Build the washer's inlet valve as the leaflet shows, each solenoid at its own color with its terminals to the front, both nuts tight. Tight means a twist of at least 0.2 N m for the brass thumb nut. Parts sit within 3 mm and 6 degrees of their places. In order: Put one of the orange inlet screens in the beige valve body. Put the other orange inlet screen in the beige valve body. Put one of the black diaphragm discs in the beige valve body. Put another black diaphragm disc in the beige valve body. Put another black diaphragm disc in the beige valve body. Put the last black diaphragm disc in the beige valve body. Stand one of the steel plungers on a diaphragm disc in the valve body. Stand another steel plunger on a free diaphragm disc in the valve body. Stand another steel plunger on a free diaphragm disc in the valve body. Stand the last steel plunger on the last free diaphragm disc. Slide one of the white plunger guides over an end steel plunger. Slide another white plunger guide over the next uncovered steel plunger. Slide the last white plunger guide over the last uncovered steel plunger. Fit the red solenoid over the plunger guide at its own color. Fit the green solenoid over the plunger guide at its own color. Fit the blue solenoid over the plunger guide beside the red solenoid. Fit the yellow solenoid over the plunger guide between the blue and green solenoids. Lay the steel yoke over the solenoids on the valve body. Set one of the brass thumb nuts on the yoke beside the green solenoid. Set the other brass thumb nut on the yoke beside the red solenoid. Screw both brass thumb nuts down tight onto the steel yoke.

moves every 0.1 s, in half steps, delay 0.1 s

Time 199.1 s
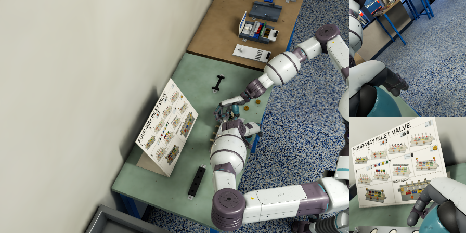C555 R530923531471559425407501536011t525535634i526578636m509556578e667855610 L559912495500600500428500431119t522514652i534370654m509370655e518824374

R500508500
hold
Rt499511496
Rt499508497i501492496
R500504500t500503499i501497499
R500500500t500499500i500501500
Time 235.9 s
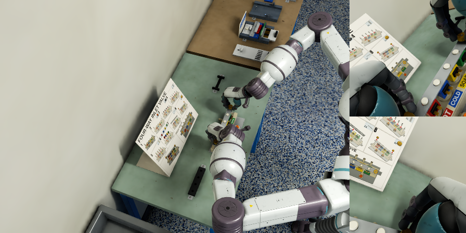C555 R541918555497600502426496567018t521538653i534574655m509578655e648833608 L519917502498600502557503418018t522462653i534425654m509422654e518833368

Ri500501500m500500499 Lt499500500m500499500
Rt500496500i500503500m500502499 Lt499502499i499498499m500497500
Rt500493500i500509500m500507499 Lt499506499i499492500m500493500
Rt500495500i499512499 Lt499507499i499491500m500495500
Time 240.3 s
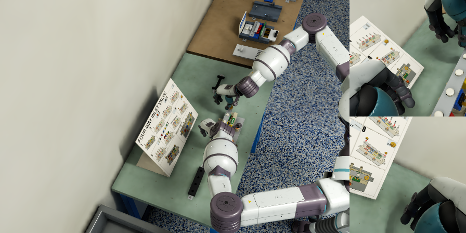C555 R532918562498600503427497568029t529535653i534585654m509585654e646833607 L511918510498600503556504417031t514467652i534415654m509416654e517832376

R543502507t490498500 L545498500t511501501
R540502487t492494500e522498505 L537500481t508506502e501498487
R529502473t496491501e504494501 L523504466t504509502
R510500463t501494501 L503502458t501508502
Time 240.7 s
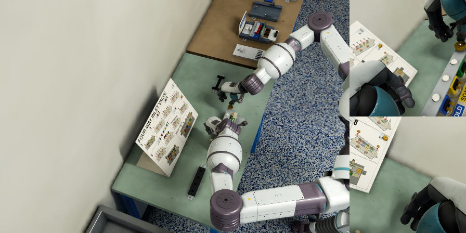C555 R540919563497600502427496568029t517536652i534585654m509585654e651833609 L519917510498600503555504417028t525464653i534415654m509416654e517832374

R499500461t504497501 L491502459t499506501
R497502476 L490502476t497503500
Rt504500500 Lt496501500
Lt497498499
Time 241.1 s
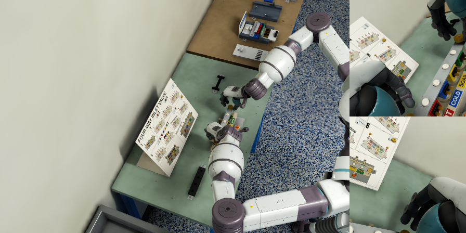C555 R540918556498600503426496568033t520531653i534585654m509585654e648833608 L518918503498600503556504417035t524471654i534415654m509416654e518833368

Rt501500500
R500500500
hold
R497500497 L497500497
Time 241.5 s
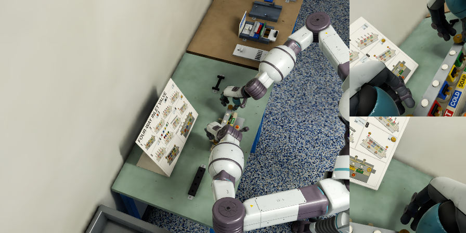C555 R540919557498600503426496568033t522531653i534585654m509585654e648833608 L518918503498600503556504417033t522469653i534415654m509416654e518833368

hold
R500500498 L500500498
hold
hold
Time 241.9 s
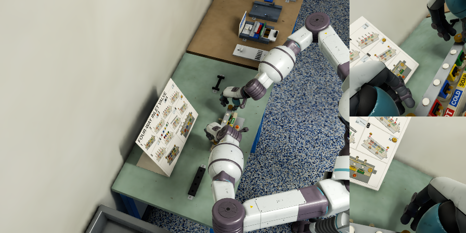C555 R540918556498600503426496568033t522531653i534585654m509585654e647833608 L518918503498600503556504417033t522469653i534415654m509416654e518833368

hold
R484500500 L482500502
R469500499 L466498506
R461500507 L462498515t499499500
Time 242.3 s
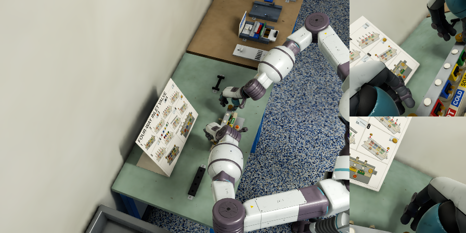C555 R537918556498600503426497568036t522528654i534585654m509585654e645833607 L515917503498600503556504417036t522472653i534415654m509416654e518833368

R465500516t500504499 L468500524t499496500e495492524
R476500528t499506499 L483502533t500494499
R490500537t497508499e513494503 L499500539t502493499
R507500541t496507499e528494508 L516500535t503493499
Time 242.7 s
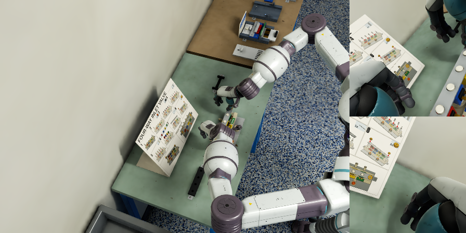C555 R532918558498600503426497568036t525529654i534585654m509585654e642833606 L510918507498600503556504417035t518471653i534415654m509416654e518832371

R525500535t492506499e537498510 L529498528t505495500
R536500523t489502499e540502511 L540500511t506498501
R540500505t491497500e533502509 L542500496t506502501
R536500486t495494501e522502505 L532500480t505506502
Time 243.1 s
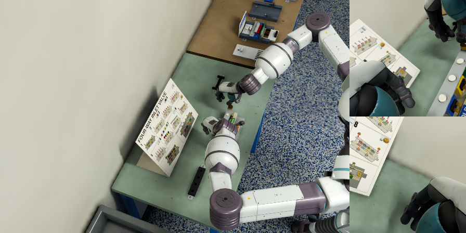C555 R537919564498600502427497568027t519537652i534585654m509585654e650833609 L516917511498600503555504417024t522460652i534415654m509416654e517832376

R522498472t500495501e504498501 L517500467t502508502
R506500466t503496501 L500500463t499509502
R494504464t504498500 L486506464t497507501
R477500472t506498500 L472504476t494507500
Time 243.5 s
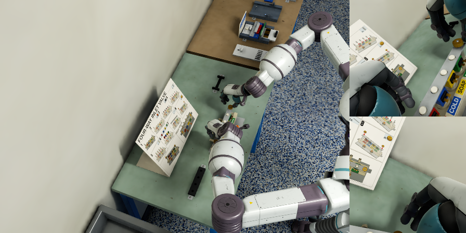C555 R540918558497600503426496568033t517531653i534585654m509585654e649833608 L518917505498600503556504417033t528469654i534415654m509416654e518833370

R465500483t506500500 L462502488t492503500
R461500499t506503500 L463500507t493499499
R466500514 L468500520t495496499e497490521
R476500530t502507500 L485502532t498495499
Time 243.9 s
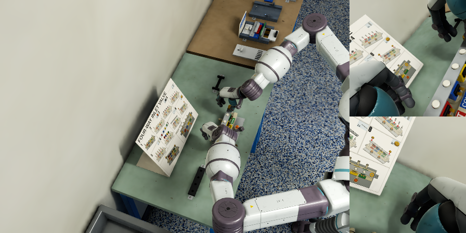C555 R533918556498600503426497567037t524527654i534585654m509585654e642833606 L511917505498600503556504417037t519473654i534415654m509416654e518832370

R490500537t500507499 L500500537
R509502539t497506499 L517502531t502495500
R522502532t493503499e535498510 L528498524
R534502521t490500500e537496510 L538500512t507498500
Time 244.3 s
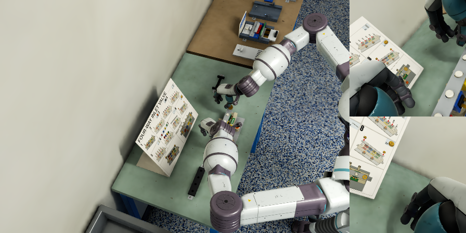C555 R533918563498600503427497568026t528538652i534585654m509585654e646833608 L512918511498600503555504417028t514465652i534415654m509416654e517832376

R538500506t491496501 L542500496t509502501
R536500488t493493501 L534500480t508506502
R527500473t496490502 L523502466t505509502
R510500463t499492501 L503502460t502512502
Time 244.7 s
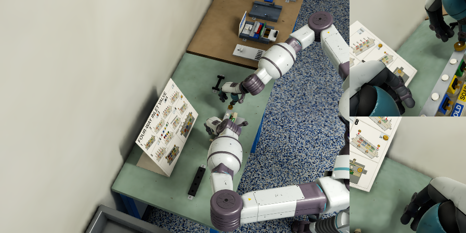C555 R540918562497600502427496568030t518534653i534585654m509585654e651833609 L519917509498600503555504417026t526462652i534415654m509416654e517833374

R491500463t501494501 L485502462t498510501e507492468
R477502470 L471504472t496508501
R467502483t503499500 L463504484t494504501
R465502500t503501500e469494491 L462504505t494500500
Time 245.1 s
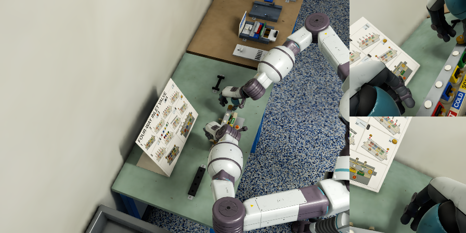C555 R537918555498600503426496568038t518526654i534585654m509585654e644834607 L514917503498600503556504417038t524474654i534415654m509416654e518832368

R467500516t503504500e480492494 L468500520t496498500
R476498530t502505500e500494500 L485498532t497496499
R491500539t500507499e515500505 L501500539t499495499
R508498543t498507499e531498509 L517498537t502494499
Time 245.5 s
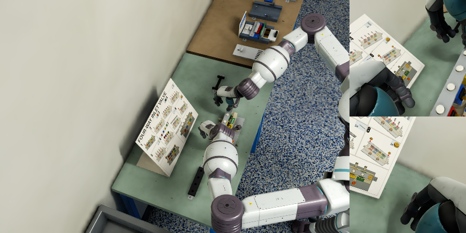C555 R531918559498600503426497568036t527529654i534585654m509585654e643832606 L510917508498600503556504417036t518472653i534415654m509416654e517831373

R527504537t494506499 L531502528t503496500
R538502522t491502499 L540500511t507498501
R542500505t492497500 L544498496t509502501e502500498
R540500485t495495500 L537500475t507505501e504498483
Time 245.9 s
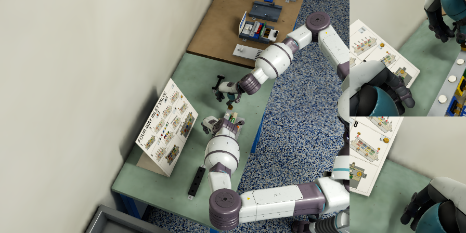C555 R537919565498600502427497568027t520537652i534585654m509585654e650833609 L516917512498600503555504417025t521462652i534415654m509416654e516832377

R528498471t498495501 L524500462t504508501
R511502460t502497501 L502504456t500506501
R497500460 L487502462t498503501
R492502475t503499500 L488502476t497502500
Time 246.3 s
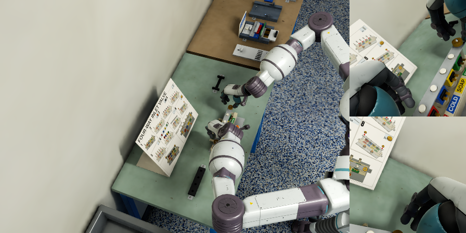C555 R540918557497600503426496568033t519531653i534585654m509585654e649833608 L518917504498600503556504417034t525470653i534415654m509416654e518833369

Lt496500500
Lt498499500
hold
Rt500501500
